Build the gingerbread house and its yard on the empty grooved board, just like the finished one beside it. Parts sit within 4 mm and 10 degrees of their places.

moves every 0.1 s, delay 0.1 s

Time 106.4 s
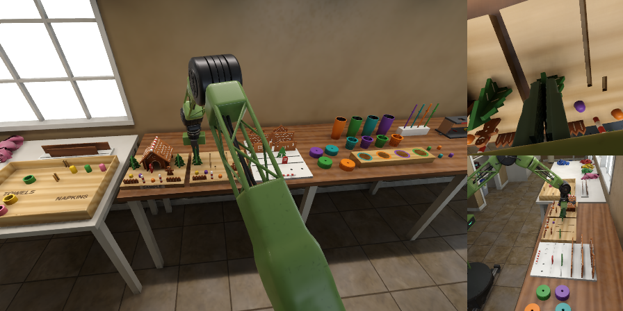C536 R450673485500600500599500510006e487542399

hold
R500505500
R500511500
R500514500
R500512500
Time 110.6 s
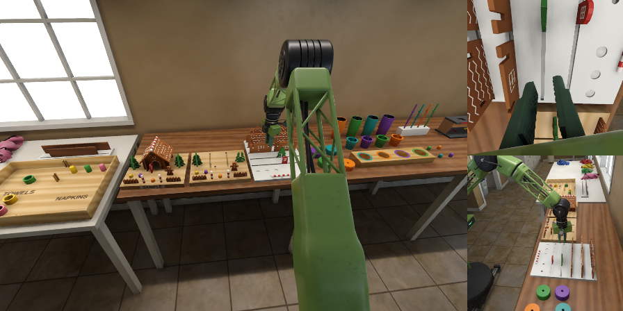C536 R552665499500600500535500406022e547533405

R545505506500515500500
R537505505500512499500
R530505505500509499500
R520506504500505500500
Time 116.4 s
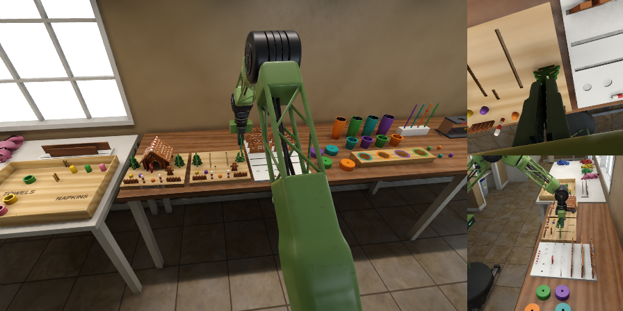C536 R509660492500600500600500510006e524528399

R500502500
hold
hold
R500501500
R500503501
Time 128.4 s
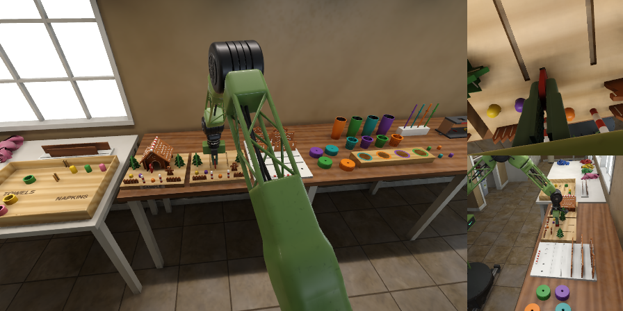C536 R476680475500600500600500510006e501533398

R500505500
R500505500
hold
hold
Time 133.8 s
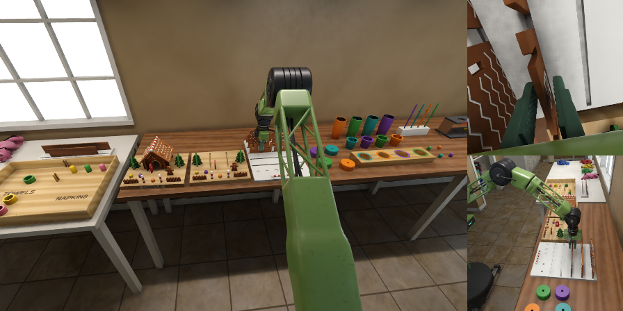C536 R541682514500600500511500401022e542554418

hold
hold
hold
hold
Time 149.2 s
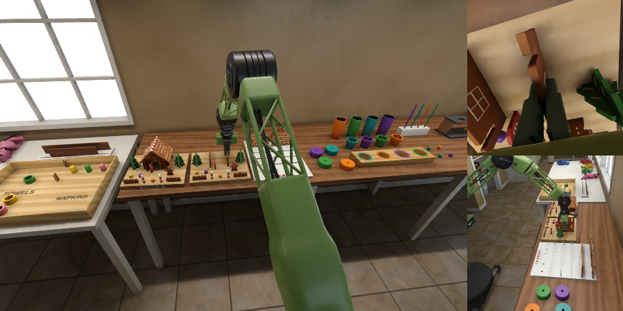C536 R491678494500600501600500510006e511541407

hold
hold
hold
R500500500
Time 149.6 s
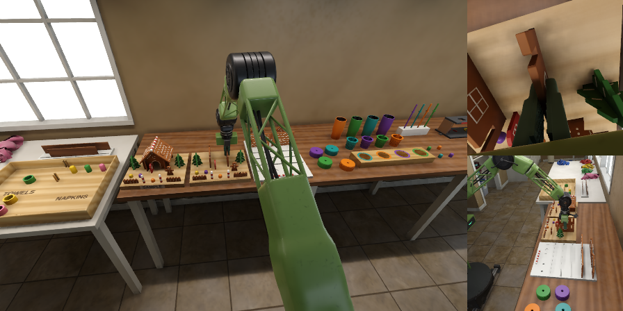C536 R491678494500600501600500510006e511541407

R500501500500500500516
hold
hold
hold
hold
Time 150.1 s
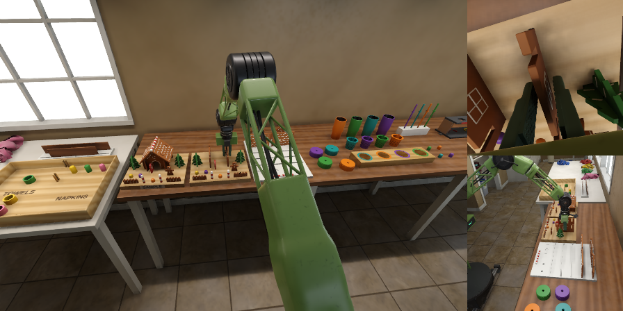C536 R491679494500600501600500510022e511541407

hold
hold
hold
R500492500
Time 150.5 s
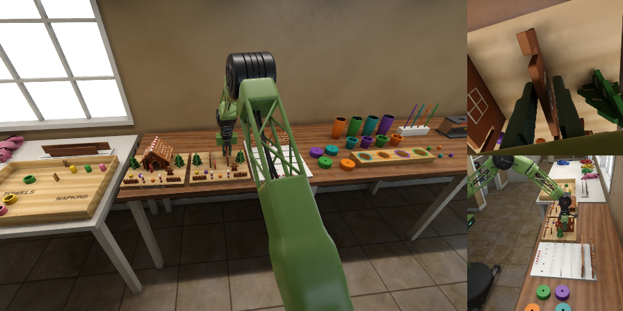C536 R491679494500600501600500510022e511541407

R500483501
R501474501
R503471503499501500500
R509473509500507500500
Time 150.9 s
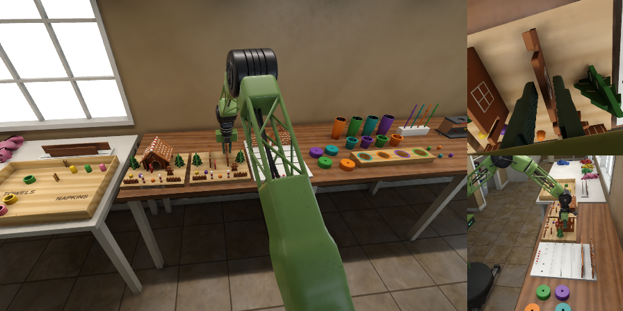C536 R491672494500600501600500510022e512538405

R516481516500514500500
R519488521500517500500
R520492522500518500500
R519493521500518500500
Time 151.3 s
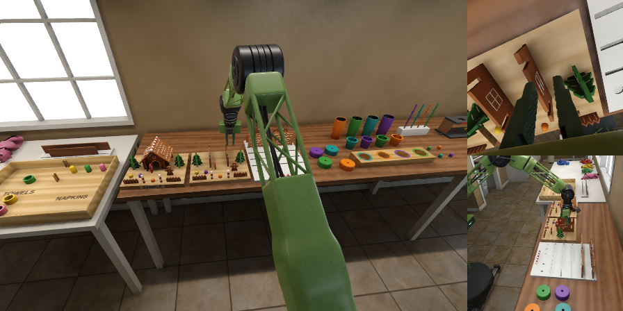C536 R497663500500600500600500493022e516537405

R519495520500519500500
R518495519500519500500
R518497519500518500500
R517498519500518500500
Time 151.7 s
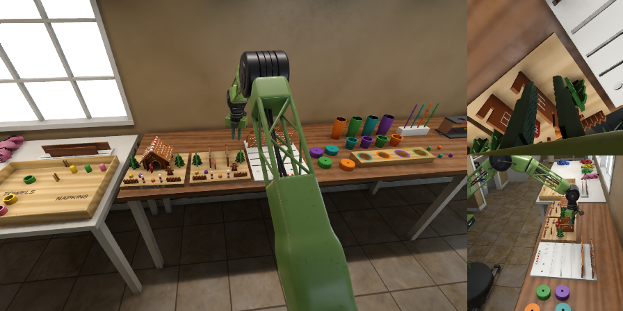C536 R505660509500600500594500465022e521541409

R517497519500518500500
R517497518500518500500
R517498518501518500500
R517498518501518500500
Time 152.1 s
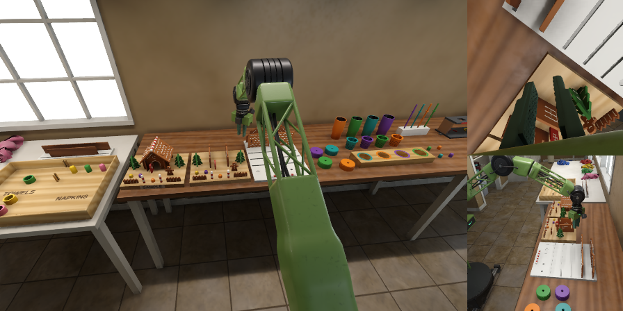C536 R513659517500600500581500441022e526547413

R517497519500519500500
R517499519500519500500
R517499519500518500500
R517496519500518500500
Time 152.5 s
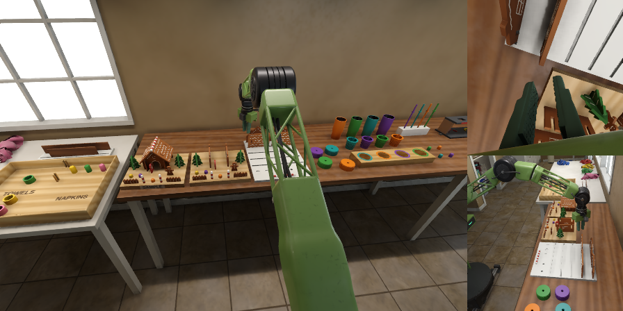C536 R520659525500600500561500421022e530554417

R518499520500518500500
R519499520500518500500
R519499519500517500500
R517500519501516500500
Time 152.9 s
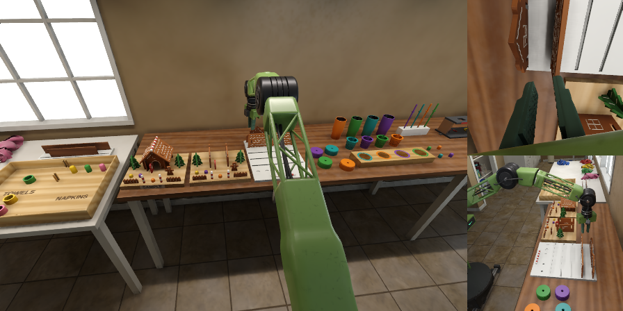C536 R528657533500600499538500407022e535563422

R516499518501514500500
R514499516500512500500
R512503513500510500500
R509503510500507500500
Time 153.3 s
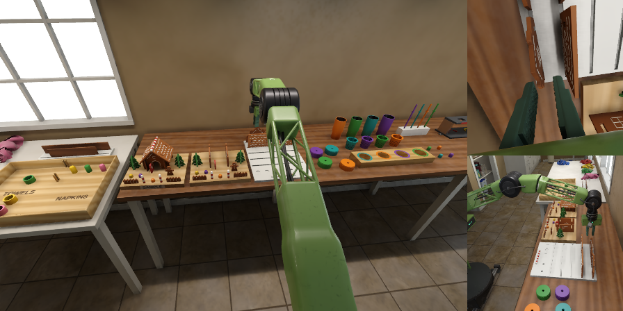C536 R535657541500600500517500401022e539574427

R506503507500504500500
R503503504
hold
hold
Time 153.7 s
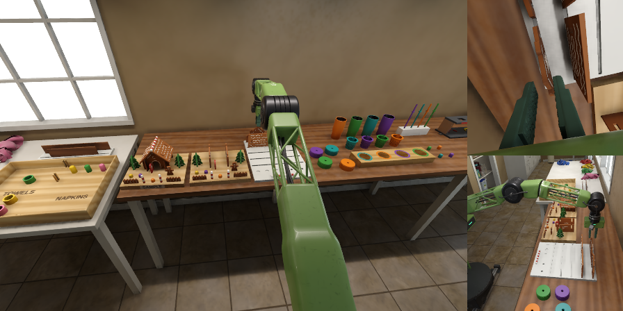C536 R538658544500600500510500400022e541580429

hold
R500506500
R500512500
R500519500
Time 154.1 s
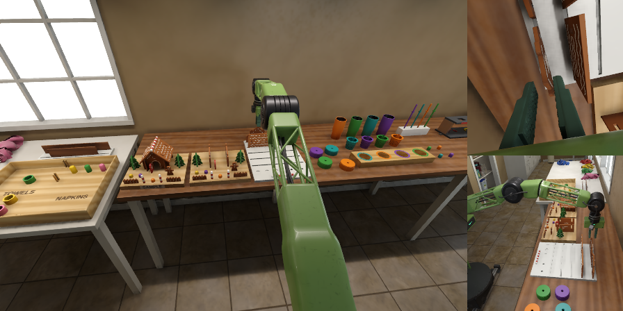C536 R538659544500600500510500401022e541580429

R500522500
R500522500
R500520500
R500515500
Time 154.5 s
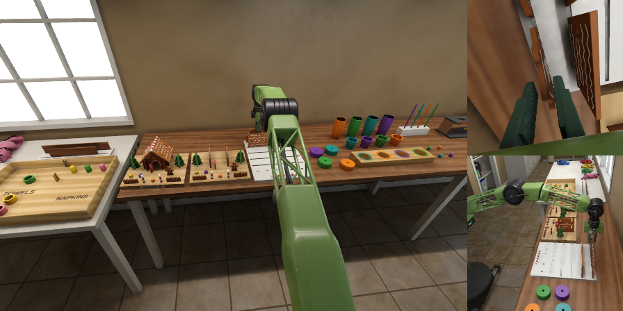C536 R538668544500600500510500401022e541583430

R500511500
R500506500
hold
hold
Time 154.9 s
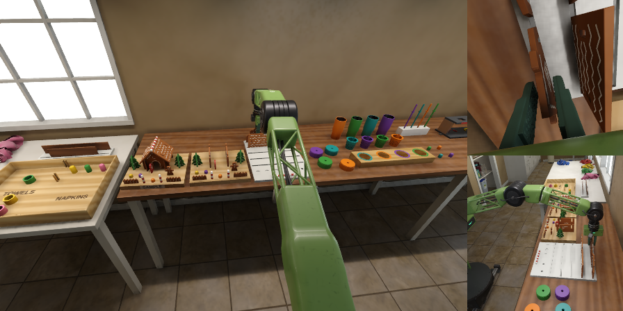C536 R538673544500600500510500401022e541585431

R500500500500500500477
hold
hold
hold
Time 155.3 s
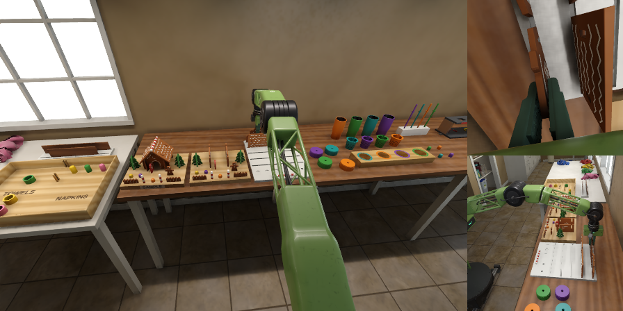C536 R538673544500600500510500401007e541585431

hold
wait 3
R500493500
R500484500
R499474499
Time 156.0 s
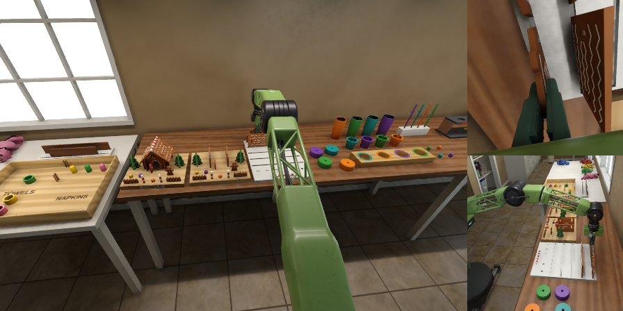C536 R538672544500600500510500401007e541585431

R497469497
R491462494
R484457490
R475461484
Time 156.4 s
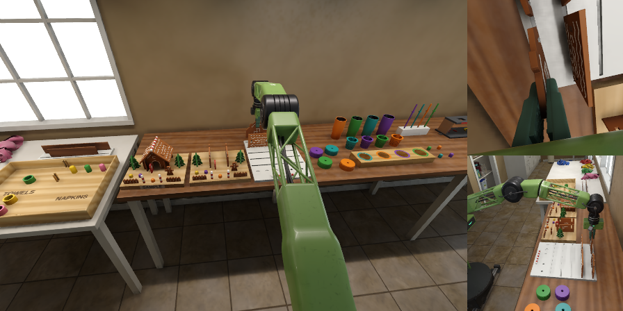C536 R536659543500600500510500401007e540578428

R468468479
R462477475
R460484472
R458491471
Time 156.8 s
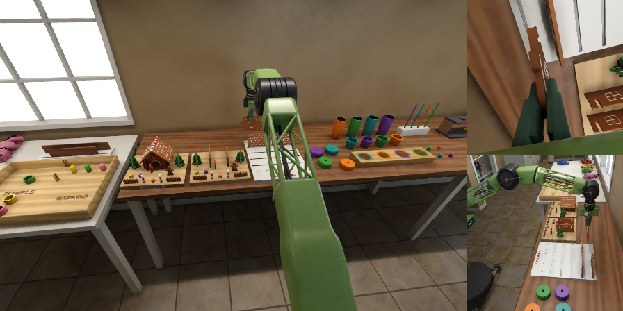C536 R523645534500600500510500401007e532560421

R457496471
R456499471
R456500471
R458501472
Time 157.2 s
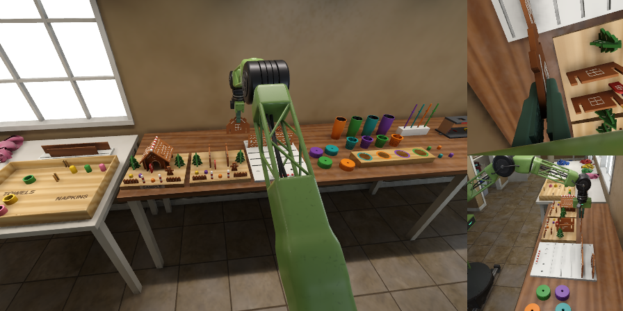C536 R505643522500600500510500401007e521547412

R459503473
R463504475
R468506478
R474509483
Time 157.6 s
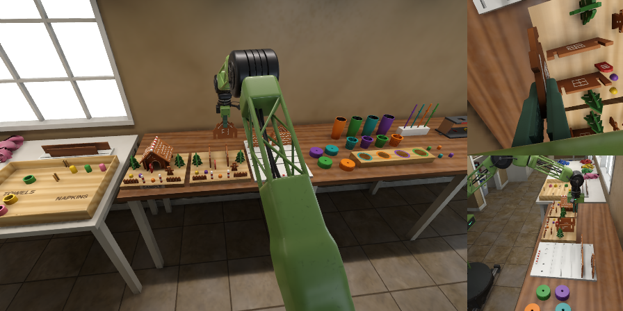C536 R487644510500600500510500401007e512539405

R481510487
R489511492
R495510497
R499507500
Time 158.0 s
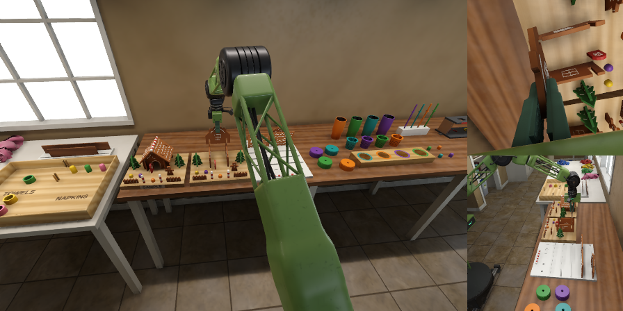C536 R478648504500600500510500401007e506537403

hold
hold
hold
hold
R500503499
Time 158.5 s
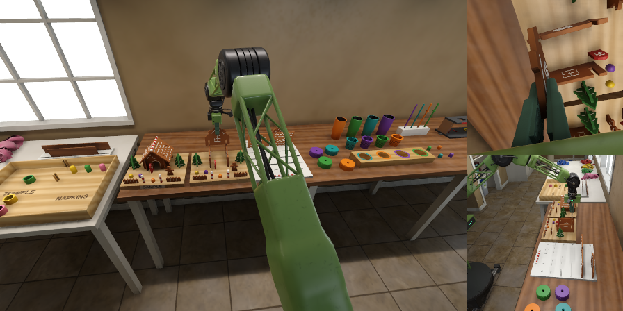C536 R478650504500600500510500401007e506538403

R500511499
R500518500
R500520500
R500517500
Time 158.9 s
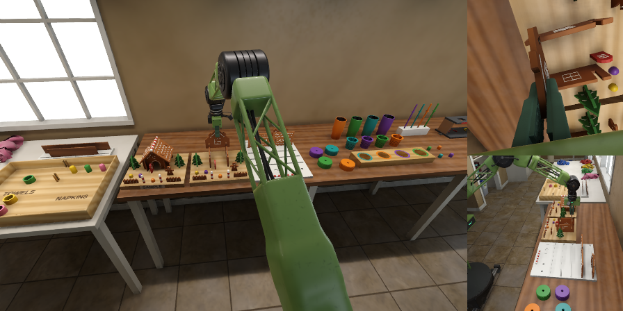C536 R478656504500600500510500401007e506540404

R500514500
R500511500
hold
hold
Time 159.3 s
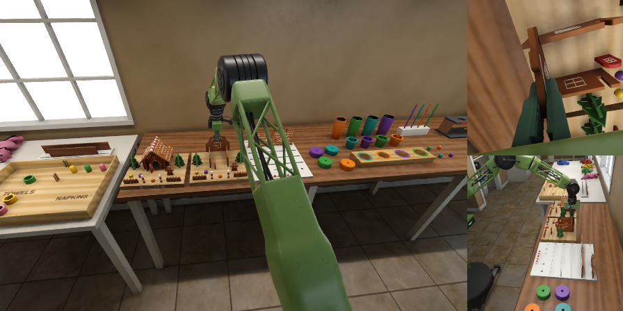C536 R478661504500600500510500401007e505542406

hold
R500500500
R500501500
R500505500
R500510500
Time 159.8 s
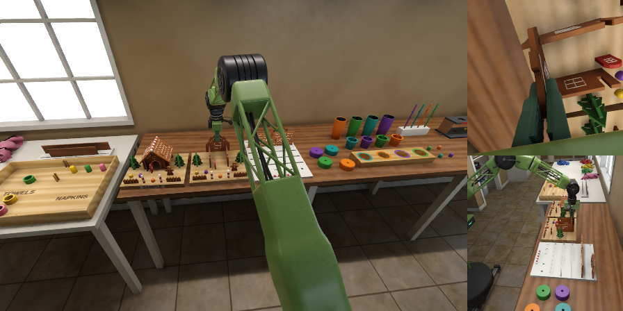C536 R478661504500600500510500401007e505543406

R500513500
R500512500
R500510500
R500507500
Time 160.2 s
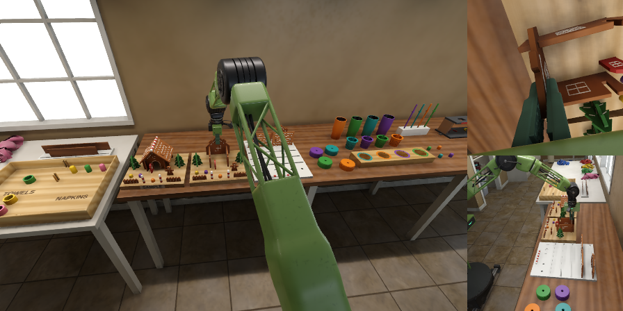C536 R478666504500600500510500401007e505545408

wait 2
R500500500
hold
R500500500500500500515
hold
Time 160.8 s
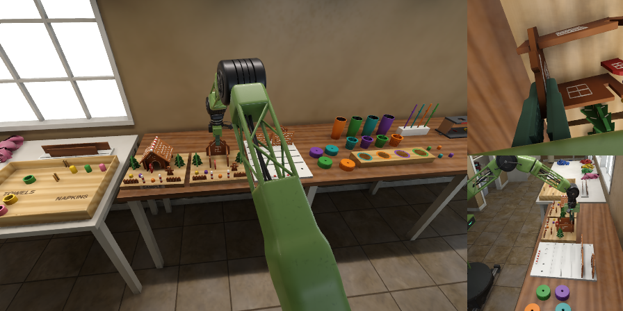C536 R478668504500600500510500401007e505546408

hold
hold
hold
hold
R500492500
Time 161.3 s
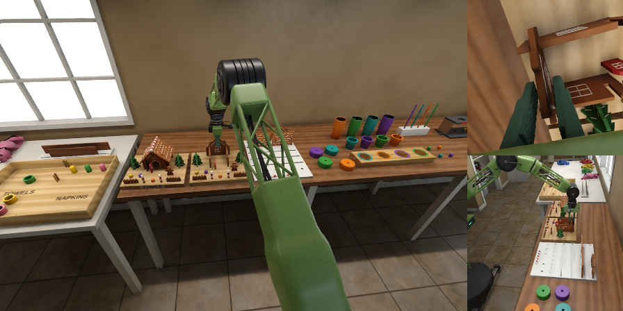C536 R478668504500600500510500401022e505546408

R500483500
R501473500
R503469502
R515469507
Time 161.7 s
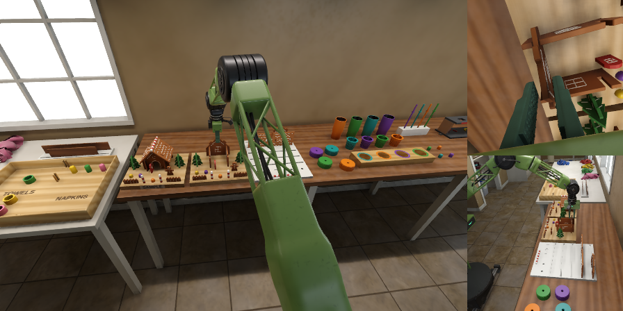C536 R478660504500600500510500401022e505543406

R529475513
R541486519
R546494521
R549500523
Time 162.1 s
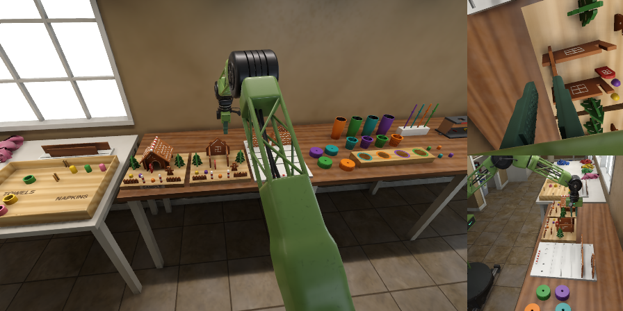C536 R492650510500600500510500401022e513540406

R549502522
R549503522
R549503522
R549505523
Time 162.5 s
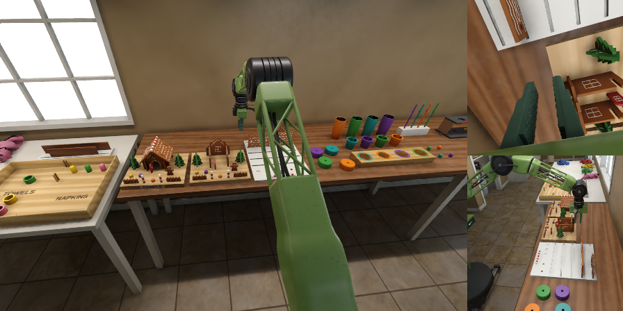C536 R513651520499600500510500401022e525545412

R549504523
R549504522
R549504522
R548504522
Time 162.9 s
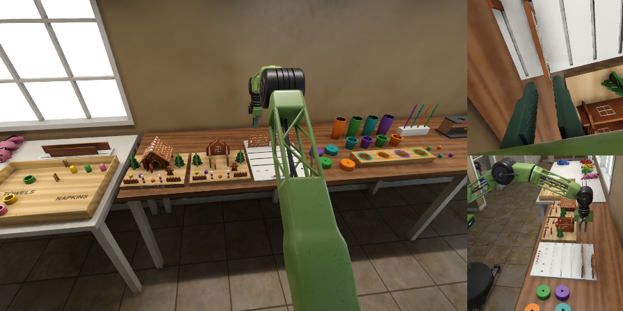C536 R535653529499600500510500401022e537554418

R548504522
R549504522
R548505522
R543505520
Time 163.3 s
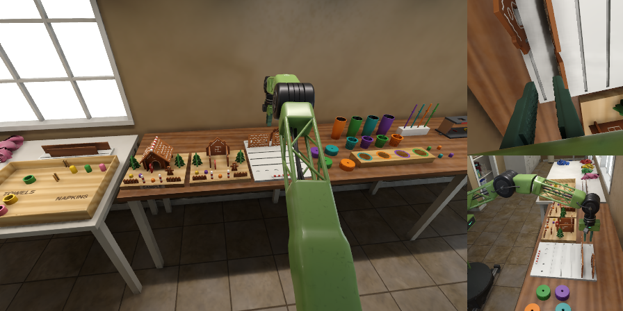C536 R556654539499600500510500401022e549568424

R538505518
R531505515
R525506512
R517506508
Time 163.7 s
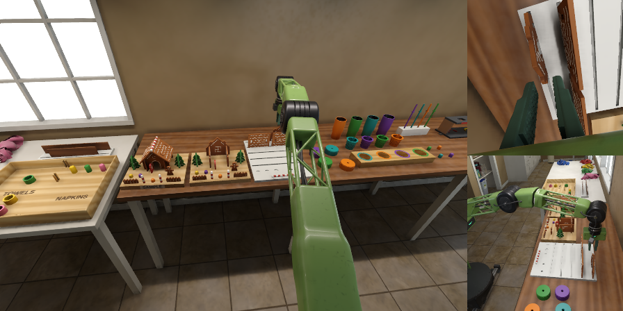C536 R571656545499600500510500401022e559586430

R511506505
R506504502
hold
hold
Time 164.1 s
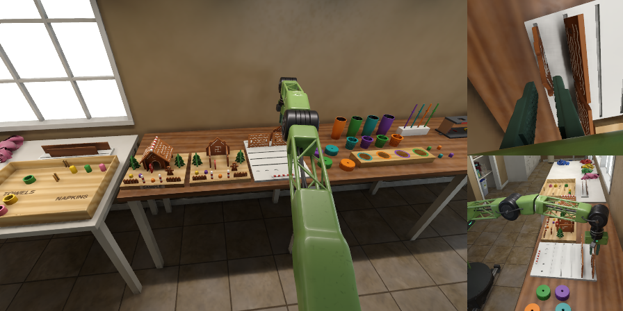C536 R575658547500600500510500401022e563596433

hold
R500506501
R500512501
R500519501
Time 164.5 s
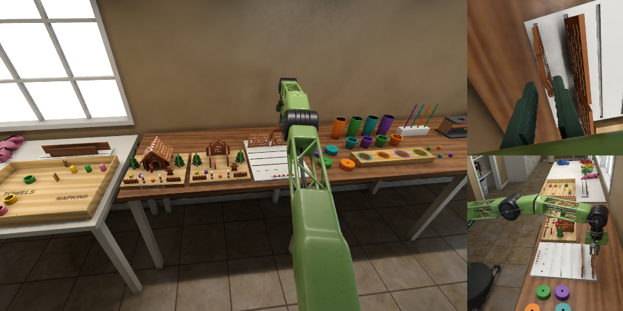C536 R575660548500600500510500401022e563596433

R500521500
R500522500
R500520500
R500514500
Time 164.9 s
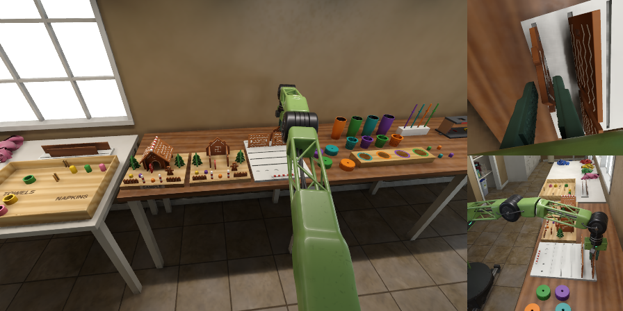C536 R575669548500600500510500401022e563598433

R500510500
R500505500
hold
hold
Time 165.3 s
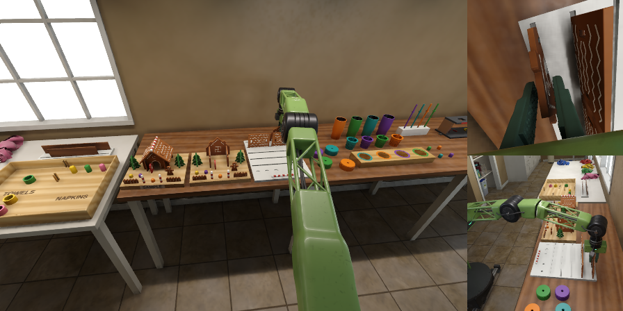C536 R575673548500600500510500401022e563599433

R500500500500500500478
hold
hold
hold
hold
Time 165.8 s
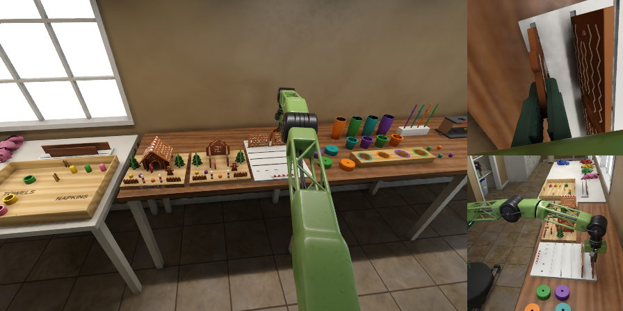C536 R575673548500600500510500401007e563599433

hold
hold
hold
R500492500
R499483500
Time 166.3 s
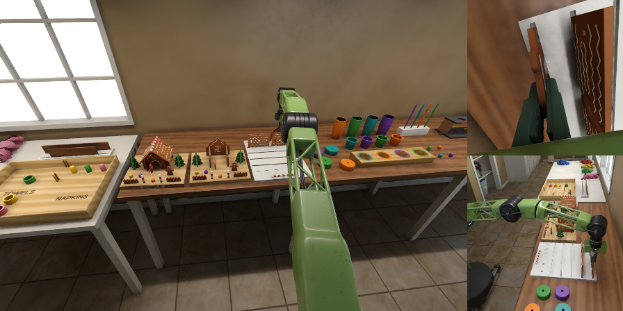C536 R575673547500600500510500401007e563599433

R498472499
R496465497
R490458492
R482457487
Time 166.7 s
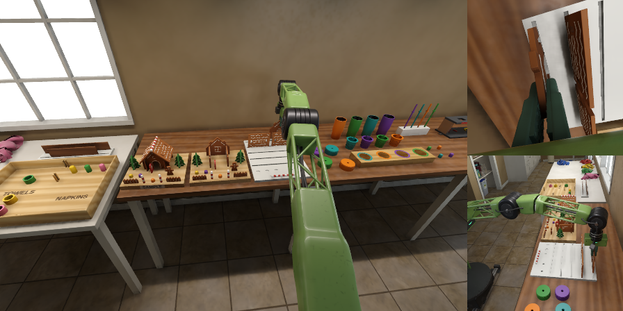C536 R574660547500600500510500401007e562594432

R473461481
R466470476
R461480472
R458487470
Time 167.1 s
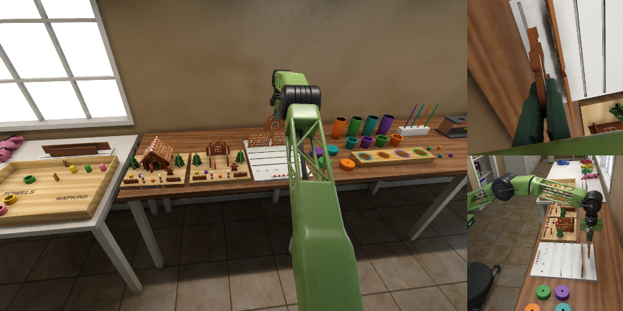C536 R562645538500600500510500401007e556570425

R455493468
R455496467
R455498467
R455500468
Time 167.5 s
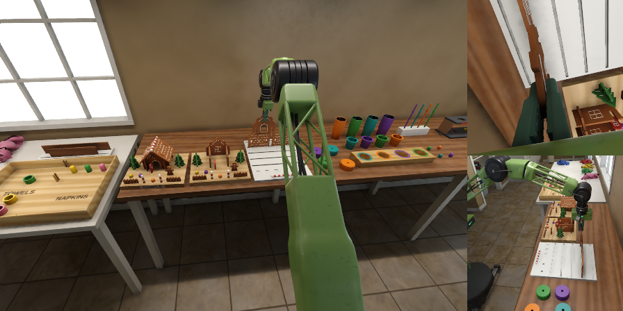C536 R543643524500600500510500401007e544548415

R455500468
R455499468
R455499467
R454500467
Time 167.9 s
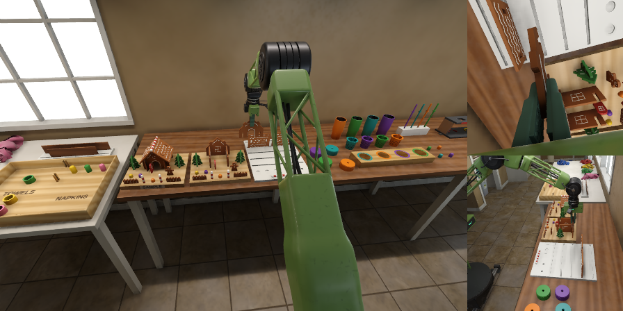C536 R523643511500600500510500401007e533535406

R455500468
R455500468
R455500467
R455502468
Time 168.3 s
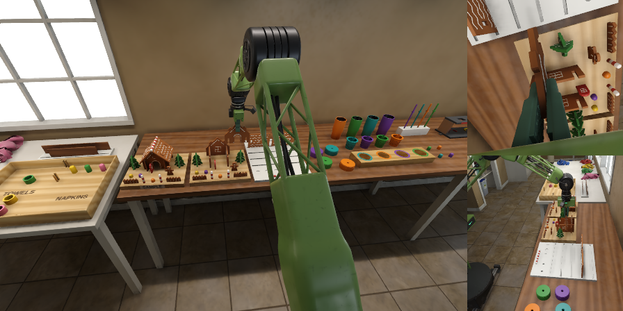C536 R503643497500600500510500401007e522525397

R459503471
R464506474
R471508478
R477510483
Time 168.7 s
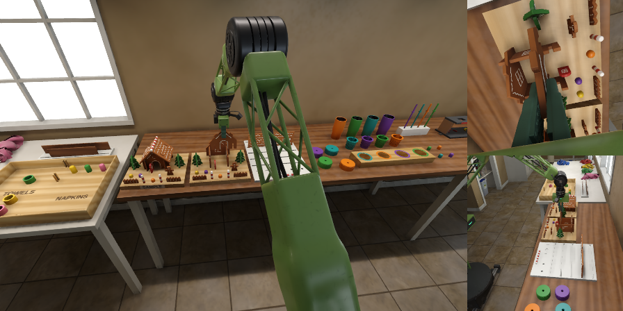C536 R486645484500600500510500401007e512520391

R485512490
R493512495
R498508499500501500500
hold
